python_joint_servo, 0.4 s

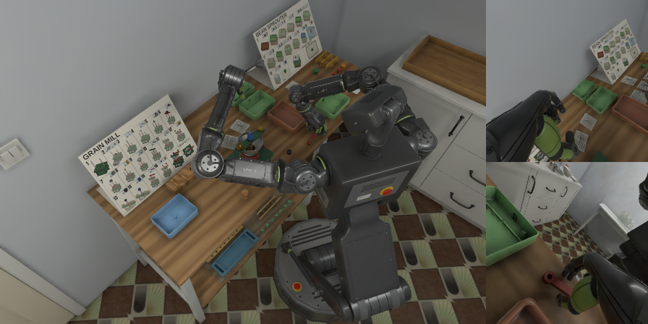R joints 98 -1 -115 73 -60 103 21, 408 -27 22, -1 0 -100, -68 -73 0, 33, tips 15 22 125, 24 71 126, 6 71 126, -10 40 66, -21 39 59. L joints 148 71 -114 108 99 -78 52, 445 315 319, 4 -26 -96, -99 -17 1, 23, tips 16 -21 107, 17 -73 107, 7 -43 74, -10 -40 66, -21 -39 60. Torso joints 341. Base. Camera -540 589 1287, 56 -16 -81, -29 -96 -1
right.servo_j([1.712, -0.021, -2.009, 1.283, -1.048, 1.796, 0.374])
right.gripper.move(0.033)
right.move_thumb(0.015, 0.022, 0.125)
right.move_index(0.024, 0.071, 0.126)
right.move_middle(0.006, 0.071, 0.126)
right.move_ring(-0.010, 0.040, 0.066)
right.move_little(-0.021, 0.039, 0.059)
left.servo_j([2.577, 1.237, -1.997, 1.887, 1.724, -1.365, 0.903])
left.gripper.move(0.023)
left.move_thumb(0.016, -0.021, 0.107)
left.move_index(0.017, -0.073, 0.107)
left.move_middle(0.007, -0.043, 0.074)
left.move_ring(-0.010, -0.040, 0.066)
left.move_little(-0.021, -0.039, 0.060)
torso.move(0.341)
base.move(0.000, 0.000, 0.000)

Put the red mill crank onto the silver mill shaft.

right.servo_j([1.703, -0.027, -2.021, 1.274, -1.051, 1.785, 0.368])
right.move_thumb(0.015, 0.023, 0.124)
right.move_ring(-0.010, 0.040, 0.067)
right.move_little(-0.021, 0.039, 0.060)
left.servo_j([2.577, 1.233, -1.996, 1.883, 1.726, -1.367, 0.901])
left.move_thumb(0.016, -0.020, 0.107)
left.move_little(-0.021, -0.039, 0.059)
torso.move(0.339)
